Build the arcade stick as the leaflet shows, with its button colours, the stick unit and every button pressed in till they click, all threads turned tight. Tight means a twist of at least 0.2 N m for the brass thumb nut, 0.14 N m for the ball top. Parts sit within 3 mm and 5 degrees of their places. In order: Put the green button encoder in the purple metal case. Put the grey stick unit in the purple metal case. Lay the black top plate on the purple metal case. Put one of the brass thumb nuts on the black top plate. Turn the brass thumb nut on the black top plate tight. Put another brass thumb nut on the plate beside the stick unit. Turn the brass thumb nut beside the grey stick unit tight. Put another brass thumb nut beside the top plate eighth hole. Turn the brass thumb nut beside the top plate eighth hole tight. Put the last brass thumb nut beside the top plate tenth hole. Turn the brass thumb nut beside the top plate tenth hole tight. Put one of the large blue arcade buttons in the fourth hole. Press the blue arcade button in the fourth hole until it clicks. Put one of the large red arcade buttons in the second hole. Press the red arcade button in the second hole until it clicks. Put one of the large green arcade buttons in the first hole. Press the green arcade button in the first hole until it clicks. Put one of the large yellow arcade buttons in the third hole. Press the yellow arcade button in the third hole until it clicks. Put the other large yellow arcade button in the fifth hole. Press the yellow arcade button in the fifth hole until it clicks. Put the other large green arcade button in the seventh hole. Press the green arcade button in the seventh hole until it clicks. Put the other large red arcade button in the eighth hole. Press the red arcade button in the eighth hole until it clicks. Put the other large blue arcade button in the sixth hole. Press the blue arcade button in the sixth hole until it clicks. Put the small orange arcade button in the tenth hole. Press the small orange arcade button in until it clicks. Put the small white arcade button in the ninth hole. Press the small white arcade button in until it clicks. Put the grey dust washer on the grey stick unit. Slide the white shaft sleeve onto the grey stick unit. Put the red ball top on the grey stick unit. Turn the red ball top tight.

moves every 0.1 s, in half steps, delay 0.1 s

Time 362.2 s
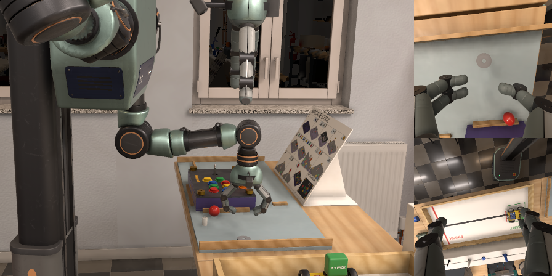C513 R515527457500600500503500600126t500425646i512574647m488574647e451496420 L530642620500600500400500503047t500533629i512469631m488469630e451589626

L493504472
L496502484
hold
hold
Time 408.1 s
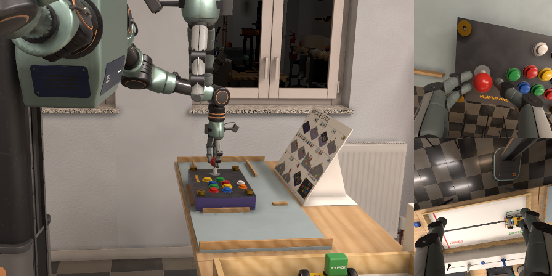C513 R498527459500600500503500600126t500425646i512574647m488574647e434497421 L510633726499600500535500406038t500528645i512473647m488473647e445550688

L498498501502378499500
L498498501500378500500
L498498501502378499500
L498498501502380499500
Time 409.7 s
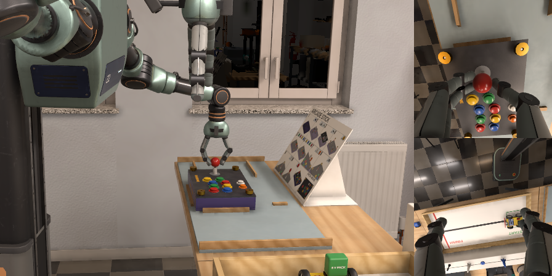C513 R498527459500600500503500600126t500425646i512574647m488574647e434497421 L511633726500600500599500486028t500523646i512479647m488479647e445550688

L496498497502620499500
L496498497500622500500i500503499
L496498497500622500500
L496498497500622500500
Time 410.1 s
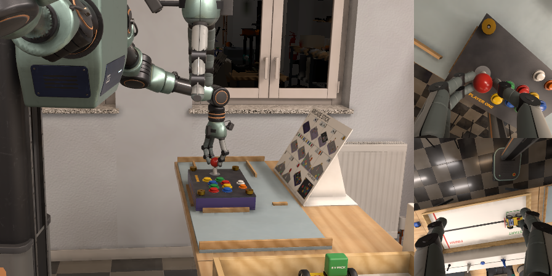C513 R498527459500600500503500600126t500425646i512574647m488574647e434497421 L510633726500600501556501417028t500524645i512479647m488478647e444550688

L497498499500622500500
L496498500500620500500
L496498500500620500500
L496498500500620500500
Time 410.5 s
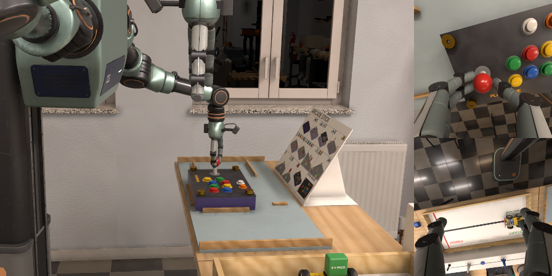C513 R498527459500600500503500600126t500425646i512574647m488574647e434497421 L510633726501600500473501404028t500524645i512479647m488478646e444550688

L497498499500622500500
L496498500500622500500
L496498502500622500500
L496498502500620500500
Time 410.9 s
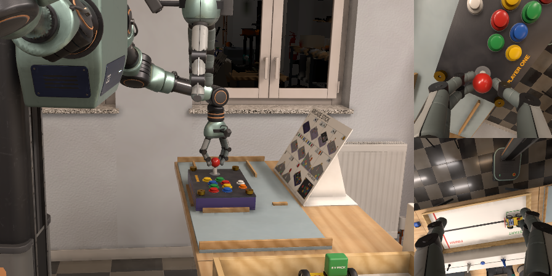C513 R498527459500600500503500600126t500425646i512574647m488574647e434497421 L510633726501600500410501456028t500524645i512479647m488478646e444549688

L498498501500622500500
L498498501502622499500
L498498501501622497500
L498498501500620500500
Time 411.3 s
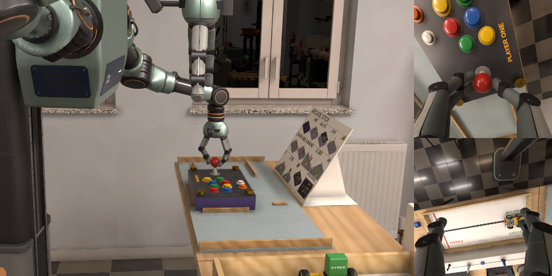C513 R498527459500600500503500600126t500425646i512574647m488574647e434497421 L510633726501600499408501539028t500524645i512479647m488478646e445550688

L498498501500622500500
L498498501500622500500
L498498501502620499500
L500498500502622499500
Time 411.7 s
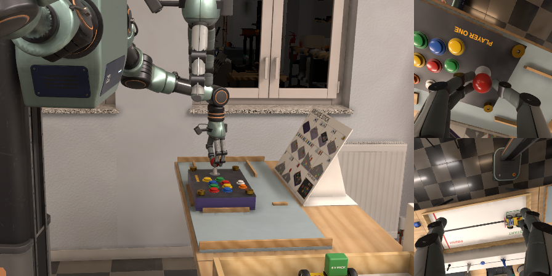C513 R498527459500600500503500600126t500425646i512574647m488574647e434497421 L510633727500600499468501595028t500523645i512479647m488478646e445550688

L499498498500622500500
L499498498500620500500
L499498498500622500500
L500498500502586499500
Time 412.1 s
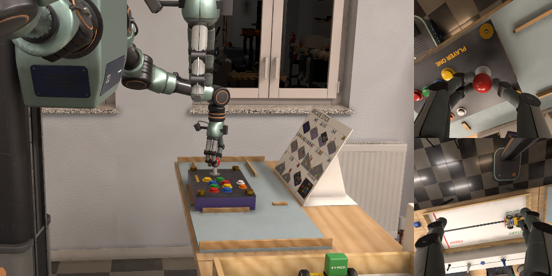C513 R498527459500600500503500600126t500425646i512574647m488574647e434497421 L510633727499600499551501586028t500524645i512479647m488478646e446550688

L497498499500542500500
L497498499500510500500
hold
Lm500501500
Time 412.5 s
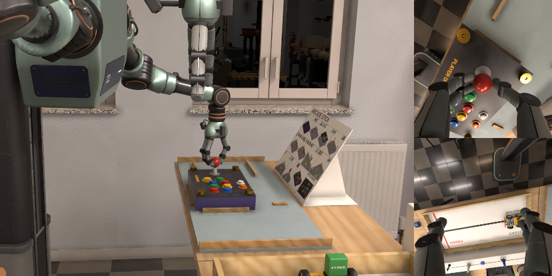C513 R498527459500600500503500600126t500425646i512574647m488574647e434497421 L510633727499600500580501561028t500524645i512479647m488478646e446551688

L498498501501498497500t500499500i500501500
L498498501501494497500t500501500i500499500m500499500
L498498501499490498500t500502500i500498500m500498500
L500498500500488500500t500504500i500497500m500497500
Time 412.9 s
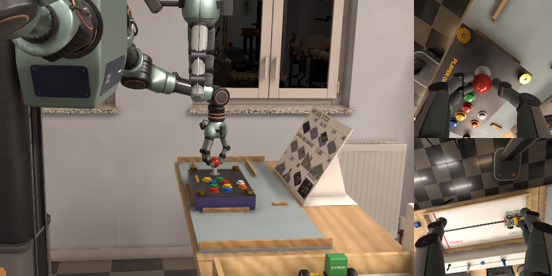C513 R498527459500600500503500600126t500425646i512574647m488574647e434497421 L510633727500600500578500563029t500524646i512478647m488478647e445550688

L499498498500460500500i500496500m500496500
L497498499500418500500
L496498500500386500500i500497500
L496498500500380500500
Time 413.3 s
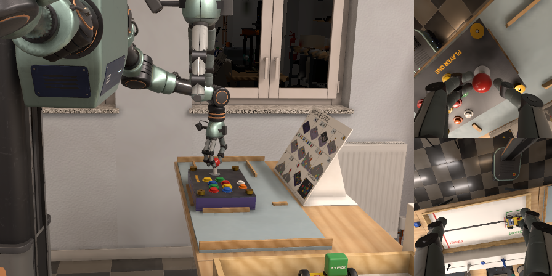C513 R498527459500600500503500600126t500425646i512574647m488574647e434497421 L511633727500600500548500588037t500528646i512474647m488474647e445550688

L496498500500380500500
L497498499500378500500
L496498497500378500500
L496498497499380498500
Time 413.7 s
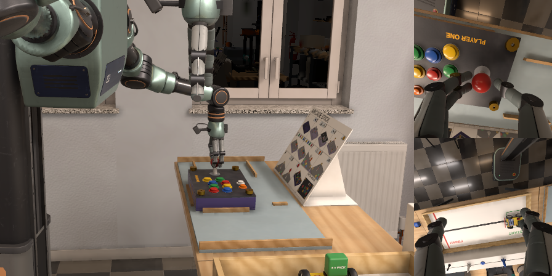C513 R498527459500600500503500600126t500425646i512574647m488574647e434497421 L510633727500600500466500594038t500528646i512473647m488473647e445550688

L496498497499376498500
L496498497500378500500
L496498497498378501500
L499498498500378500500
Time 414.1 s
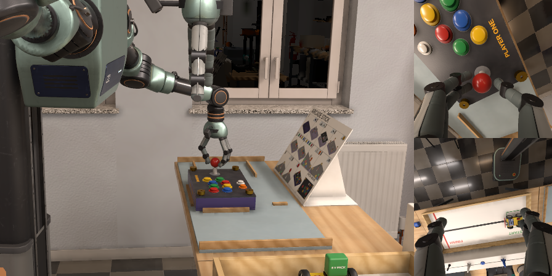C513 R498527459500600500503500600126t500425646i512574647m488574647e434497421 L510633726500600500406500535038t500528646i512473647m488473647e444550688

L499498498500378500500
L498498496500378500500
L498498496499378498500
L499498498500378500500
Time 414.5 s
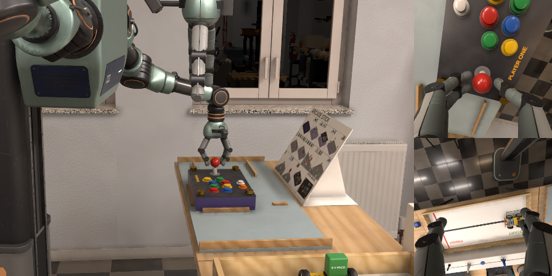C513 R498527459500600500503500600126t500425646i512574647m488574647e434497421 L510633726500600500412500453038t500528646i512473647m488473647e444550688

L500496500500376500500
L499498498500378500500
L499498498500378500500
L499498498499378498500
